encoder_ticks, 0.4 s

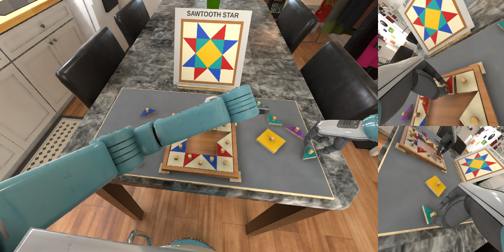R joints 48 73 -54 100 99 -52 -40, 449 -342 963, 1 0 -100, 58 82 0, 10, tips 15 29 124, 15 65 125, 6 43 74. L joints 57 -6 -64 82 4 -110 85, 506 -22 970, 4 2 -100, -88 -48 -4, 1, tips 16 -36 124, 16 -58 125, 7 -45 64. Torso joints 368. Base. Camera 123 10 1418, 62 8 -78, 13 -99 0
2589,2879,1437,3190,3173,1456,1591,10,15,29,124,15,65,125,6,43,74,2691,1985,1323,2978,2092,800,3017,1,16,-36,124,16,-58,125,7,-45,64,368,0,0,2048

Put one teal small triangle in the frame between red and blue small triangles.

2577,2869,1431,3177,3169,1471,1579,10,15,29,124,15,65,125,6,43,73,2711,1992,1278,2944,2133,834,3061,0,16,-41,123,17,-53,123,7,-45,64,367,0,0,2048
